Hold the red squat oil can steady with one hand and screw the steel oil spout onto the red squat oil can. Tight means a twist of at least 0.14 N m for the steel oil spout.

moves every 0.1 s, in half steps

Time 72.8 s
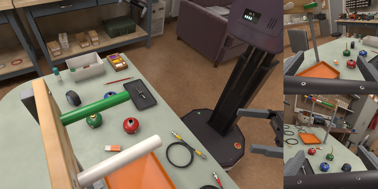C546 R492583472485507401409460511110e581544545 L569593314402507518519517597110e700602342

R502498499500500500480 L502498499500500500490
R503502491500500494500 L499500503
R507508475499500485500 L494504506503500501500
R508520453498502469500 L483508512505500503500
R509532432498504450500 L472512517507502502500
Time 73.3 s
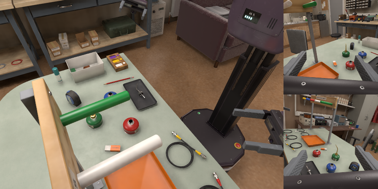C546 R493587465485509402404477513093e579544544 L566594316402506518519515597100e698603342

R511538423500504435500 L461518523509502503500
R511538425502504428500 L450524529514502504500
R512538433505506425500 L444526535518504503500
R512538439507508424460 L442528536520506502500
R510536446511510425500e467514490 L443530538521508501500e439530507
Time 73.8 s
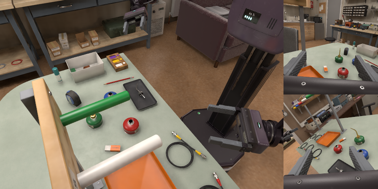C546 R495597447489520403409538518076e571545542 L552600324402501522522502597100e687610343

R511534448513510424500e464516486 L443530538521510501500
R512534452516512425500e461510483 L443532538521512500500
R510536455519514429500e458510480 L443536538518512498500
R510538459523516429500 L445538537518514496500
R510536461528518430500 L447538538515516493500
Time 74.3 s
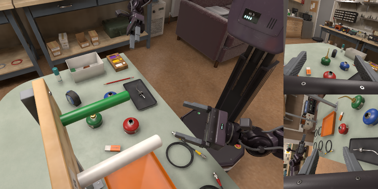C546 R497608433500543410464585540050e560549538 L534611335406497535535482592100e670615343

R511538463530520431500 L447540536510518491500
R510538465534524436500 L448542536505518488500
R510540467539528439500 L450546535498518486500
R511540469542530442500 L451550537491518484500
R510542472545534450500 L452552534482518485500
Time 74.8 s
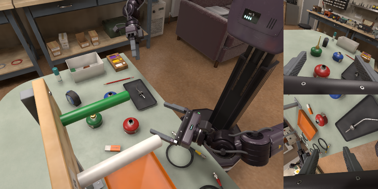C546 R499620423512568428527568569050e545551528 L518625345414509550548478585100e651611338

R508544474548536455500 L454556532476516485500
R508548479552540460500 L459556530472512486500
R508550479555544468500e437504417 L462556527470508486500e437478501
R507554483555546476500 L467554521472506490500e444478503
R506556485554548486500 L473548519473506494500e455476498
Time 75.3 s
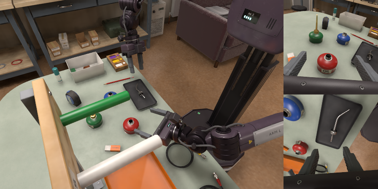C546 R500635418515592463571516568050e529553508 L507641353421532553554494584100e634604336

R505558490549546495500 L479538513480502496500e466480498
R504554492540540500500 L487532511489500497500e472486503
R505546496526526502500 L492522509e478488503
R503536497511510503500 L496514508497500499500e482490502
R502520499 L499506504
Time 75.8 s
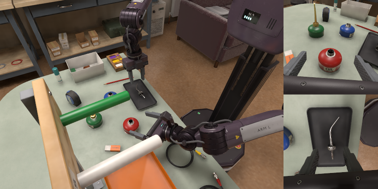C546 R501648416509598485586500550050e522557492 L503648355423538551555500583100e629601335

R504508501
hold
hold
R502496499
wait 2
R504496501 L506496500
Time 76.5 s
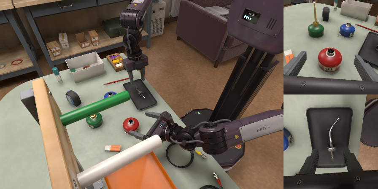C546 R501648416509598485586500550050e522557492 L503648355423538551555500583100e628601335

R504494501
hold
hold
R504500499500500500480 L503500501501500502488
R504510499 L497506503
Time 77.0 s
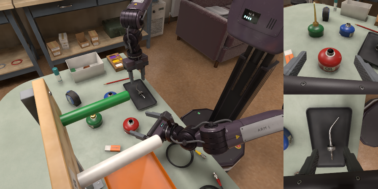C546 R501648416509598485586500550050e522557492 L503648355422537551555500583100e629601335

R502520499 L492518507500500500500
R502534499 L483530514e462484512
R503546497 L476538518e450480520
R505546496 L474538517e444478529
R504540499 L476532518e444478535
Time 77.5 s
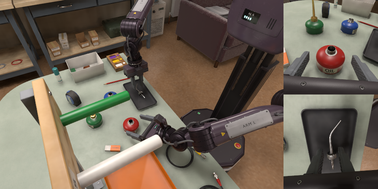C546 R501658416509598485586500551030e522561489 L497657359423537551555500583088e619598340

R504532499 L482524514e448480536
R506526498 L485518513e453482536
R504516499 L490508509
R502508499 L496502506
R504502499
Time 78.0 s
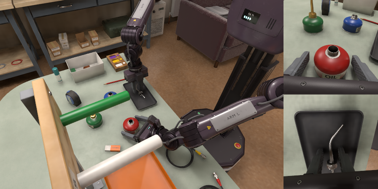C546 R501665415509598485586500550030e522564488 L492662362423537551555500583088e610594347

hold
hold
R502498499500500500470 L507496502500500500460
L505496503500500500460
L505498503500500500460
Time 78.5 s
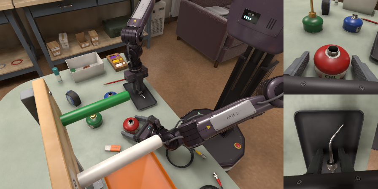C546 R501665415509598485586500550030e522564487 L492662362423537551555500583088e610594347

hold
L506496500500500500460
L506496500500500500460
L506496500500500500490
L507496502500500500490
